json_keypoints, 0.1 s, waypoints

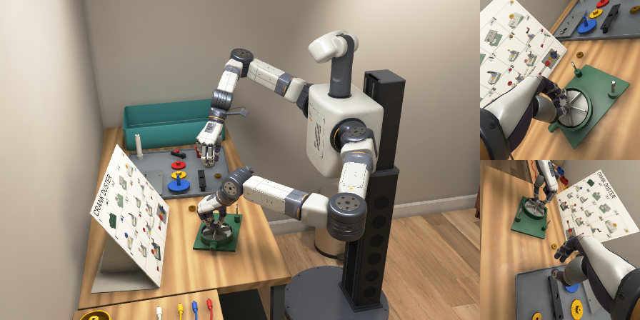R 489 -69 147, -1 0 -100, 65 76 -1, 22, tips 15 28 124, 24 65 125, 6 65 126, -10 40 66, -22 39 60. L 530 214 68, -6 -8 -99, -77 63 0, 5, tips 15 -35 124, 24 -60 126, 6 -50 125, -10 -43 56, -22 -42 51. Base. Camera 677 1453 926, -16 -88 -45, -98 20 -2
{"right": {"points": [490.3, -68.6, 266.5, 476.0, -85.1, 146.7, 503.0, -53.2, 146.4], "thumb": [15.1, 28.4, 124.0], "index": [23.5, 65.2, 125.3], "middle": [6.0, 65.4, 125.5], "ring": [-9.9, 40.0, 66.0], "little": [-21.5, 38.7, 59.6]}, "left": {"points": [537.3, 223.8, 187.2, 520.0, 221.9, 67.9, 539.2, 206.3, 67.9], "thumb": [14.8, -35.2, 124.1], "index": [24.1, -60.0, 126.1], "middle": [5.8, -49.8, 124.8], "ring": [-10.4, -43.2, 56.1], "little": [-21.8, -41.6, 51.1]}, "base": [0.0, 0.0, 0.000]}

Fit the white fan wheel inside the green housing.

{"right": {"points": [490.2, -68.0, 266.9, 475.9, -84.5, 147.1, 503.3, -52.9, 146.8], "thumb": [15.2, 27.8, 124.0], "index": [24.0, 65.9, 125.3], "middle": [6.0, 65.3, 125.6], "ring": [-9.9, 40.0, 65.5], "little": [-21.3, 38.6, 59.7]}, "left": {"points": [537.5, 223.1, 179.7, 521.7, 220.5, 60.3, 537.5, 207.7, 60.2], "thumb": [18.1, -46.9, 120.3], "index": [21.4, -46.1, 121.2], "middle": [5.9, -50.9, 124.7], "ring": [-9.7, -42.8, 55.8], "little": [-21.2, -40.9, 51.3]}, "base": [0.0, -0.1, 0.000]}
